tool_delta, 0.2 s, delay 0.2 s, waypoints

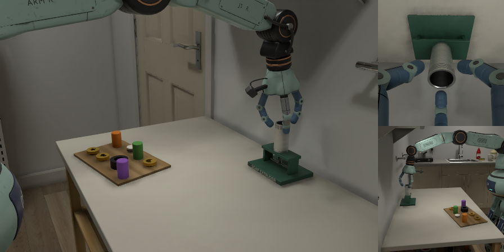R 241 314 928, 16 98 9, 2 -10 100, 52, tips 0 -34 147, 29 17 147, -29 17 147. Base. Camera 454, 0 33 95, 100 1 0

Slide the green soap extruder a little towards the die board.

R507496544501501500499t500500500i500501500m500500500 B500500500
